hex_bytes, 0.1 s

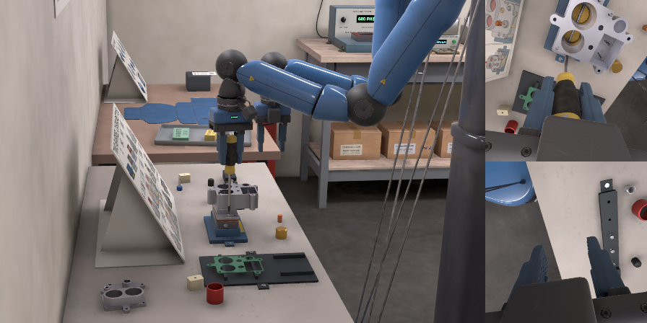R 90 581 2014, 0 100 0, -99 0 -12, 48. L -19 536 1749, 0 100 0, 94 0 33, 29. Base. Camera 746, 1 30 96, 100 -2 0

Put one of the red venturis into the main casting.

7E192A8A1803801869733800800800800800800FFF800800800
